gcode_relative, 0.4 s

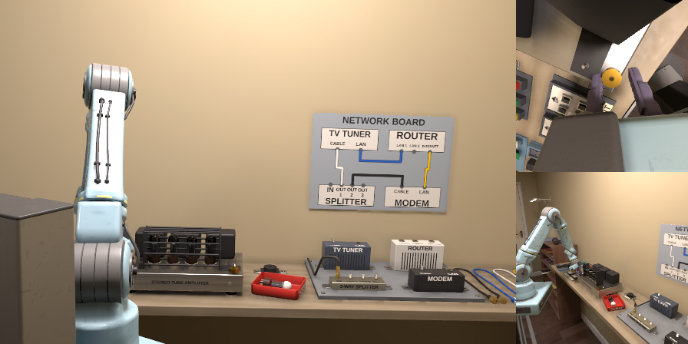R 408 247 77, 40 -18 -90, -41 -91 0, 35. Base. Camera -660 -702 546, 88 46 -15, 47 -88 3

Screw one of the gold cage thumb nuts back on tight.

G91 G1 X0.2 Y0.0 Z-0.3 A0.0 B0.0 C0.0 S0.0
